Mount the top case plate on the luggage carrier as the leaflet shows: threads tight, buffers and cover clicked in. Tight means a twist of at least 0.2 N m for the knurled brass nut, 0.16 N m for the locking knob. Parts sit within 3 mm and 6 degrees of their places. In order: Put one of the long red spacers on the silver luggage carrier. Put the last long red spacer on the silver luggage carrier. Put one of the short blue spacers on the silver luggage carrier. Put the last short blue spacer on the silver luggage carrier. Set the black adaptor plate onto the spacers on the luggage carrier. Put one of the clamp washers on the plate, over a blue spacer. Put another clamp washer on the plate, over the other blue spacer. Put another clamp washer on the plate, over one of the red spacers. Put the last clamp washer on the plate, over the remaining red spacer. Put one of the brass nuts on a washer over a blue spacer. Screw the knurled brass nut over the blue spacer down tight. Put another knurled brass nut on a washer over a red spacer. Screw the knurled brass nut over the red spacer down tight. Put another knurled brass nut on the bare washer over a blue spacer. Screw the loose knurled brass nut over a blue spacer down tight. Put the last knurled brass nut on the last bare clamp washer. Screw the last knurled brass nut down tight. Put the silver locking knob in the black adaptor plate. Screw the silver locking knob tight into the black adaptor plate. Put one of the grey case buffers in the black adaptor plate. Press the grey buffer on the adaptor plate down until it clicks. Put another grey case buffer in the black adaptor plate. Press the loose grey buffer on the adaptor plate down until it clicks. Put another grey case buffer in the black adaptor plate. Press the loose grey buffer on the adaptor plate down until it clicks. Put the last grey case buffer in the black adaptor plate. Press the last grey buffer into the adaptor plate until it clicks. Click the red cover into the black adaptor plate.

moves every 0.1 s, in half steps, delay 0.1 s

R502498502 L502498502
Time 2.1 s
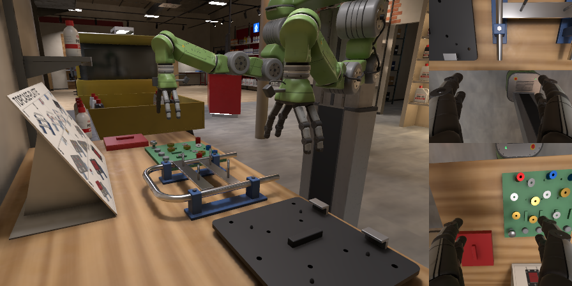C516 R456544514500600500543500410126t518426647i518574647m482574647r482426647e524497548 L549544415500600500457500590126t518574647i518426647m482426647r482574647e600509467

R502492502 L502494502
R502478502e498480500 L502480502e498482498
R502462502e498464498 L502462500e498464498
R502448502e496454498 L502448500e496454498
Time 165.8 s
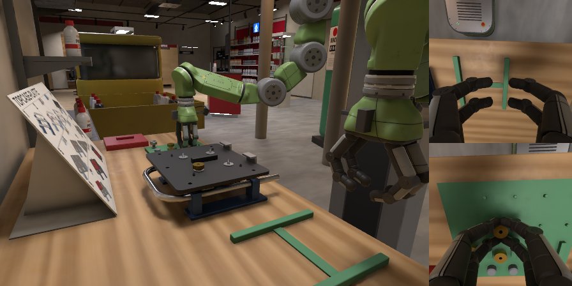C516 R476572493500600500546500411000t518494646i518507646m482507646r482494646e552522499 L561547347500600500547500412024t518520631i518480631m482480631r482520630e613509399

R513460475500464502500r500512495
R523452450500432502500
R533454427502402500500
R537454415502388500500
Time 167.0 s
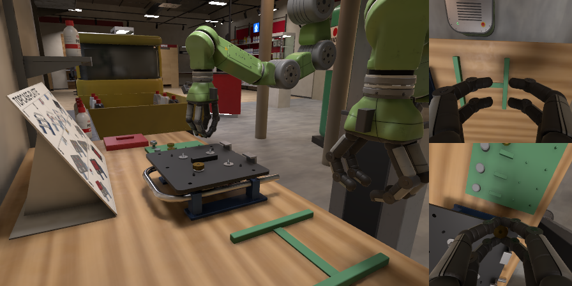C516 R494548449499600501561500579000t519494646i518506646m482506646r482494646e558507487 L561547347500600500547500412024t518520631i518480631m482480631r482520630e613509399

R539488409498388498500
R539494407498386500500
R539500407498386500500
R539506407498388500500
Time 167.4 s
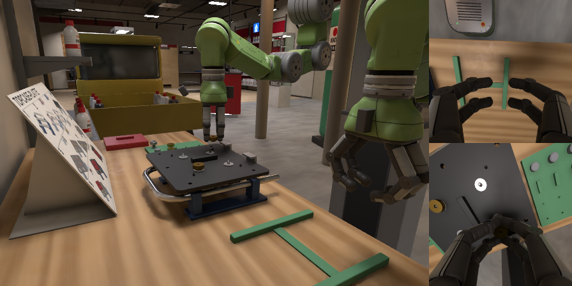C516 R503546427500600501472499596000t519494646i518506646m482506646r482494646e558500478 L561547347500600500547500412024t518520631i518480631m482480631r482520630e613509399

R539510409498392500500
R534514419498408500500
R526516436498432500500
R515512465496464500500
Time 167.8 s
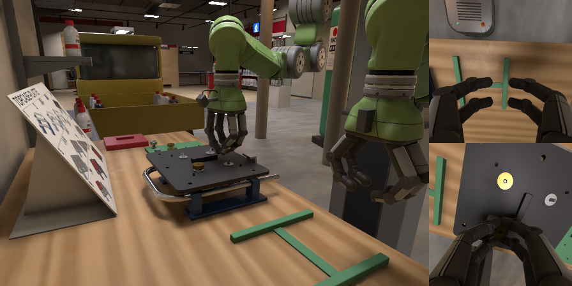C516 R509549409500600501419499559000t519494646i518506646m482506646r482494646e557497469 L561547347500600500547500412024t518520631i518480631m482480631r482520630e613509399

R505504490496488500500
hold
R500498504
hold
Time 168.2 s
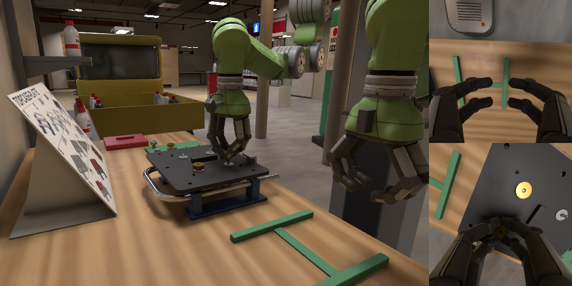C516 R510550408500600500416500554000t519494646i518506646m482506646r482494646e557498468 L561547347500600500547500412024t518520631i518480631m482480631r482520630e613509399

hold
R500500502
hold
R500498504
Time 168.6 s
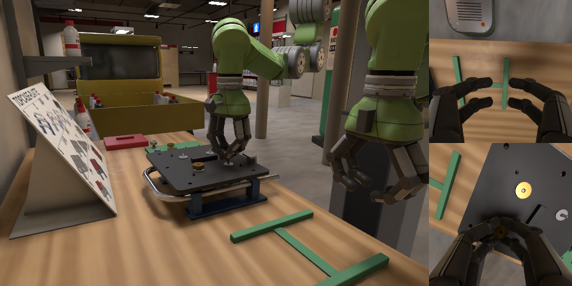C516 R510550408500600500416500554000t519494646i518506646m482506646r482494646e557498469 L561547347500600500547500412024t518520631i518480631m482480631r482520630e613509399

hold
hold
hold
R502502502
R504506502
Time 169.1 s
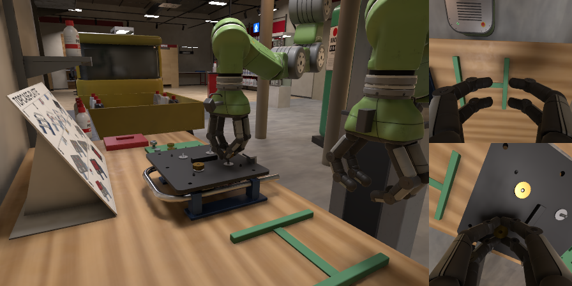C516 R510550408500600500416500554000t519494646i518506646m482506646r482494646e557498469 L561547347500600500547500412024t518520631i518480631m482480631r482520630e613509399

R504510502
R502510502
R502506502
hold
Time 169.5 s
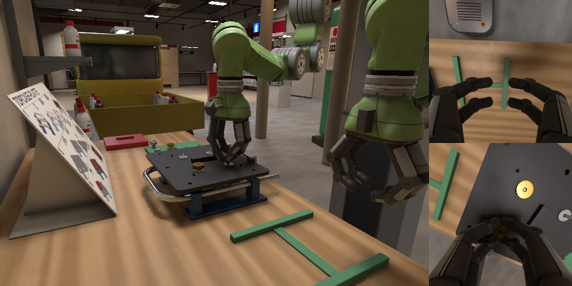C516 R510552408500600500416500554000t519494646i518506646m482506646r482494646e557499469 L561547347500600500547500412024t518520631i518480631m482480631r482520630e613509399

hold
hold
R500502502t500510495i500485493m500485493r500514493
R500506502500506500500t500513494i500482491m500482491r500517491
R500506502500546500500t500513493i500481490m500481490r500518490
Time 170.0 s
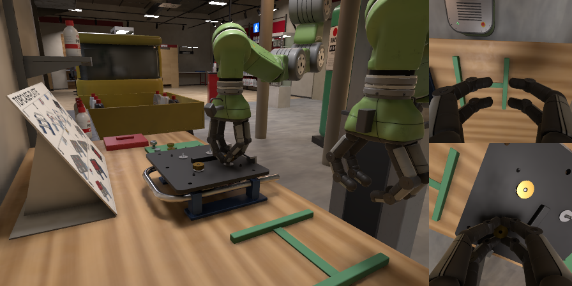C516 R510553408500600500416500554000t519494646i518506646m482506646r482494646e557499469 L561547347500600500547500412024t518520631i518480631m482480631r482520630e613509399

R502502502500588500500
R502500502500610500500
R500500502500614500500r500517491
R502500502500614500500
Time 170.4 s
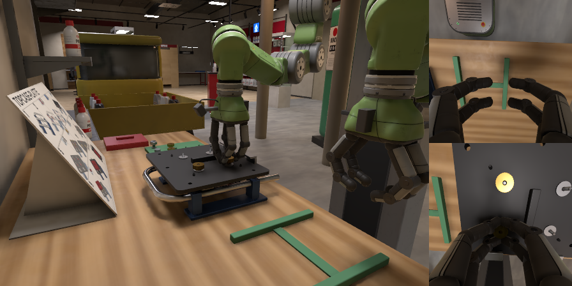C516 R510553408500600500464500593000t519495646i518506646m482506646r482495645e557503468 L561547347500600500547500412024t518520631i518480631m482480631r482520630e613509399

R502500502500614502500
R502500502500616500500
R502500502500616500500
R500500502500614500500
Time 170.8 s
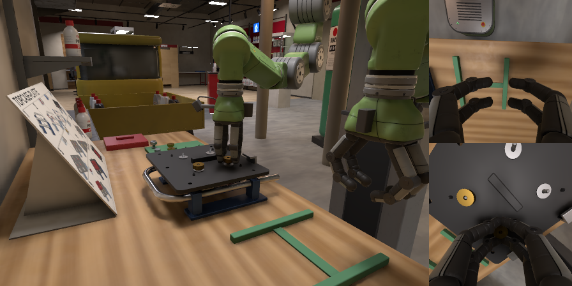C516 R510553408500600500545500589000t519495646i518505646m482506646r482495645e556507468 L561547347500600500547500412024t518520631i518480631m482480631r482520630e613509399

R502500502500614500500
R502498502500616500500
R500500502500614500500
R500500502500614500500
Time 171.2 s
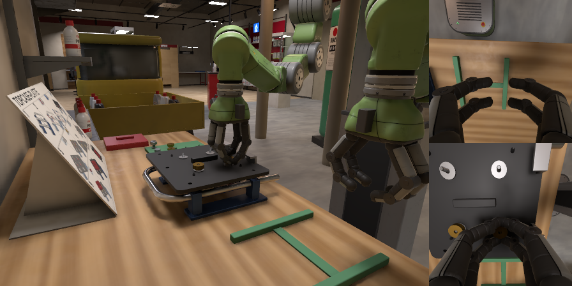C516 R510554408500600500596500527000t519496645i518503645m482506646r482495645e556510467 L561547347500600500547500412024t518520631i518480631m482480631r482520630e613509399

R500498502500614500500
R500498502500614500500i500485492m500484492
R500498502500616500500
R502498502500616500500
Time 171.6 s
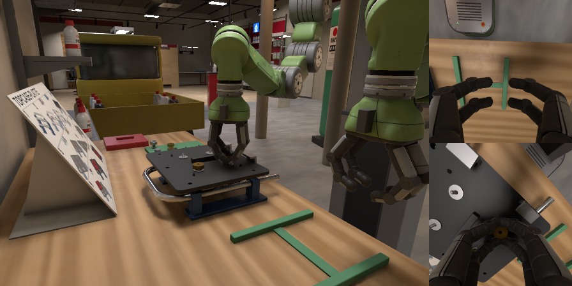C516 R510554408500600500590500457000t519496645i518503645m482504645r482497644e555513467 L561547347500600500547500412024t518520631i518480631m482480631r482520630e613509399

R502498502500614500500
R502498502500614500500e498506498
R502500502500614500500
R502498502500614500500e500502498
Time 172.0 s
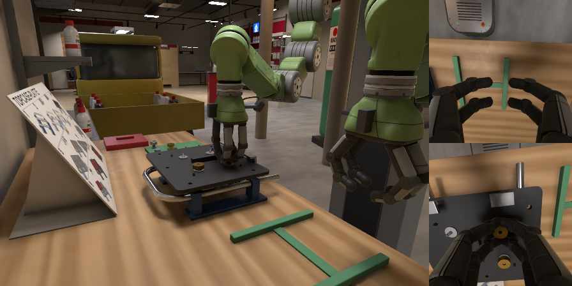C516 R510554408500600500518500402000t519496645i518503645m482504645r482498644e555515466 L561547347500600500547500412024t518520631i518480631m482480631r482520630e613509399

R502498502498614500500e500500500
R502500502498614500500e502498500
R502498502500614500500
R502498502500616500500
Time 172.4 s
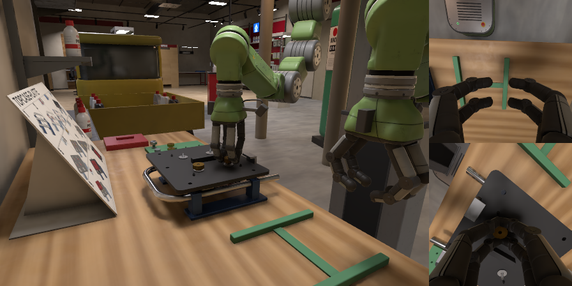C516 R510554408500600500440500420000t519496645i518502644m482504645r482498644e555516466 L561547347500600500547500412024t518520631i518480631m482480631r482520630e613509399

R502500502500608500500
R502498502500568500500
R502498502500526500500
Rt499509496i500488494m500486493r500512495
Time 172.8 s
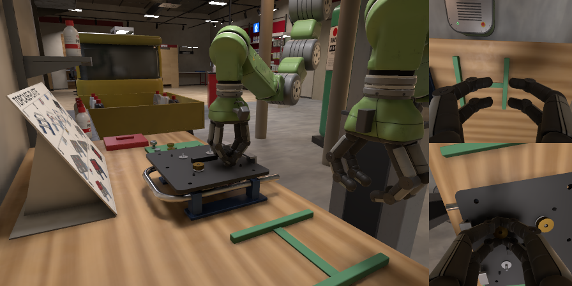C516 R510554408500600500405500469000t519496645i518502645m482504645r482498644e554517465 L561547347500600500547500412024t518520631i518480631m482480631r482520630e613509399

hold
Rm500487493
R502498502500498500500t499504497i500493496m500492495r500506496
R502498502500494500500t499496500i500504500m500502499r500496500
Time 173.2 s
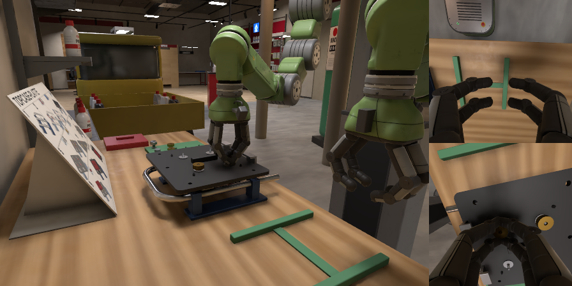C516 R510554408500600500405500469000t519496645i518503645m482504645r482498645e554517465 L561547347500600500547500412024t518520631i518480631m482480631r482520630e613509399

R502498502500492500500t499490501i500511501m500510501r500489501
R502496502500484500500t499489502i500512502m500511502r500487502
R502496502500448500500t500490502i500513503m500512503r500487503
R502498502500410500500t500496501i500509502r500492502
